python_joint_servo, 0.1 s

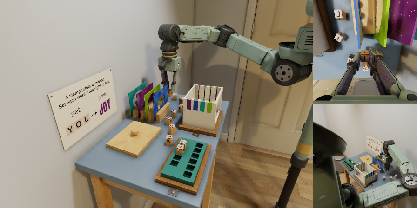R joints 17 107 -81 98 -72 96 -20, 639 283 85, 0 0 -100, 97 23 0, 19. Torso joints 554. Base. Camera 118 951 420, 60 -67 -44, -75 -66 -3
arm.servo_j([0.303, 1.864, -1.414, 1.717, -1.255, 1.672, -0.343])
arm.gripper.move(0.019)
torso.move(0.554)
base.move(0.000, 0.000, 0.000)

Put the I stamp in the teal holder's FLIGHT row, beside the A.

arm.servo_j([0.285, 1.933, -1.350, 1.638, -1.186, 1.750, -0.369])
arm.gripper.move(0.015)
